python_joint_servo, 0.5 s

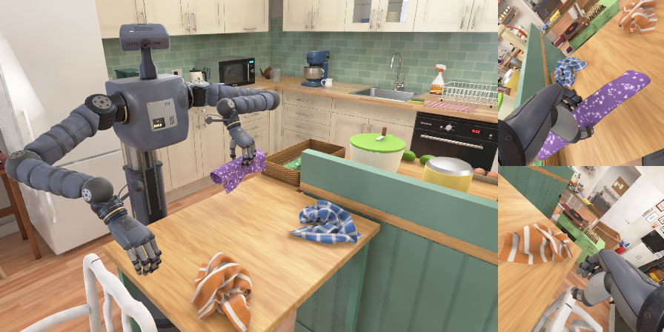R joints 52 66 -55 89 65 -43 15, 628 -398 123, 17 3 -98, 97 16 18, 29, tips 15 25 124, 21 69 125, 4 69 125, -12 69 122, -28 71 109. L joints 79 51 -82 139 53 -92 84, 413 144 173, -8 0 -100, -100 2 8, 41, tips 17 -15 125, 21 -71 126, 4 -70 126, -12 -68 122, -27 -65 109. Torso joints 750. Base. Camera 1286 -701 679, -64 66 -40, 72 69 -2
right.servo_j([0.902, 1.145, -0.955, 1.562, 1.127, -0.753, 0.256])
right.gripper.move(0.029)
right.move_thumb(0.015, 0.025, 0.124)
right.move_index(0.021, 0.069, 0.125)
right.move_middle(0.004, 0.069, 0.125)
right.move_ring(-0.012, 0.069, 0.122)
right.move_little(-0.028, 0.071, 0.109)
left.servo_j([1.380, 0.888, -1.428, 2.427, 0.922, -1.610, 1.474])
left.gripper.move(0.041)
left.move_thumb(0.017, -0.015, 0.125)
left.move_index(0.021, -0.071, 0.126)
left.move_middle(0.004, -0.070, 0.126)
left.move_ring(-0.012, -0.068, 0.122)
left.move_little(-0.027, -0.065, 0.109)
torso.move(0.750)
base.move(0.000, 0.000, 0.000)

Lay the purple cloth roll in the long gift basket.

right.gripper.move(0.028)
right.move_ring(-0.012, 0.068, 0.122)
left.servo_j([1.319, 1.267, -1.341, 2.467, 1.011, -1.420, 1.199])
left.gripper.move(0.026)
left.move_thumb(0.017, -0.034, 0.122)
left.move_index(0.021, -0.060, 0.124)
left.move_middle(0.004, -0.064, 0.125)
left.move_ring(-0.013, -0.065, 0.121)
